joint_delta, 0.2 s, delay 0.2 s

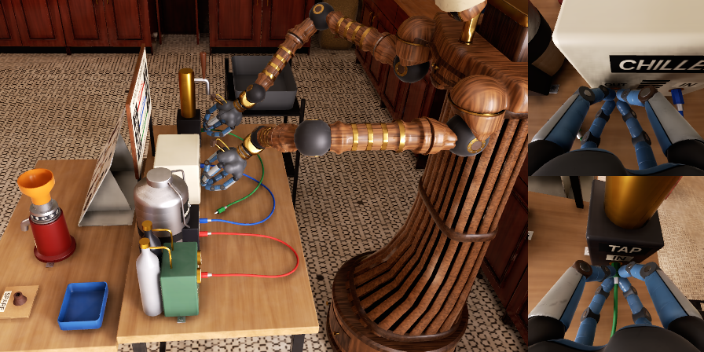R joints 56 101 -131 99 26 -35 -137, 833 -487 67, 72 -15 -68, -50 -79 -35, 11, tips 0 -14 176, 16 4 177, 0 16 178, -15 1 177. L joints 5 93 -121 87 42 -63 -118, 839 -99 67, 72 1 -69, 49 -71 51, 10, tips 0 15 178, 14 0 178, 0 -15 178, -14 0 178. Torso joints 295. Base. Camera 812 1416 1216, -10 -80 -59, -99 9 4

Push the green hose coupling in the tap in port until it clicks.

R488500497479511510494489t500514491i475496484m500474483r525500484 L498499502485505509489503t500502501i501500501m500499501r499500501 B500500500
